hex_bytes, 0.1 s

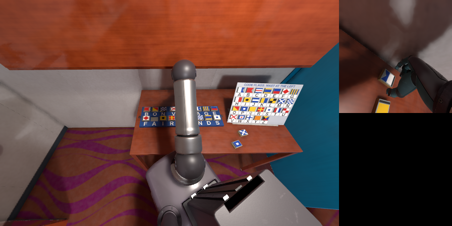R 162 699 771, 17 99 -1, 6 0 100, 45, tips 15 6 124, 15 88 126, 6 44 74, -10 40 66, -21 39 59. Base. Camera 747, 0 81 59, 100 0 0

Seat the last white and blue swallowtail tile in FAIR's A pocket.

8048008188057FF80E8DF8008578007FF7BA802800800800800800800800800800800800800
